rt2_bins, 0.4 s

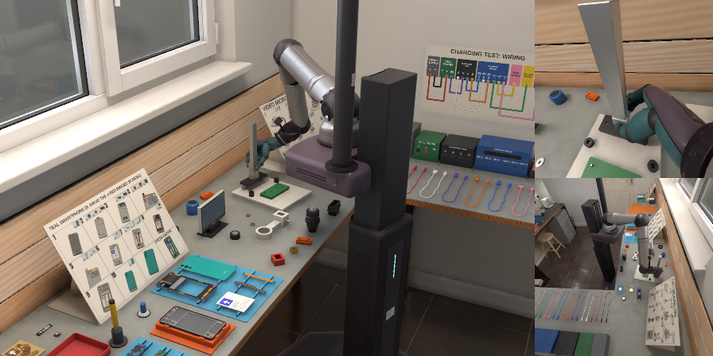R 553 -122 98, -6 64 -77, 100 9 0, 18, tips 15 28 124, 23 61 125, 6 61 125, -10 42 56, -22 42 51. Base. Camera -997 1437 1053, 63 -66 -42, -73 -68 -1

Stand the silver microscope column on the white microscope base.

0 128 128 122 128 128 128 245 128 128 128 128 128 128 128 128 128 128 128 128 128 128 128 128 128 128
